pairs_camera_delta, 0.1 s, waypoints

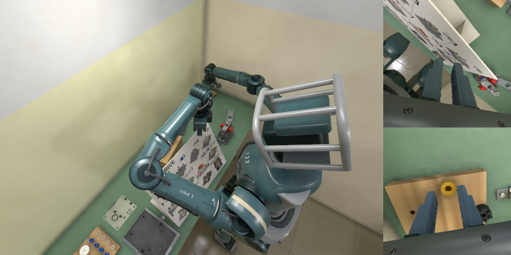R 117 -230 1287, 1 60 80, -56 66 -49, 29. L 34 15 773, 1 60 80, 5 -80 60, 14. Base. Camera 958, -1 -60 -80

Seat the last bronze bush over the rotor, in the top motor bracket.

R: position x=+0 y=+10 z=+10 | L: position x=+0 y=+0 z=-1 rotation rx=+0.1 ry=-0.4 rz=+0.2 | base forward=+0 left=+0 turn_left=+0.0
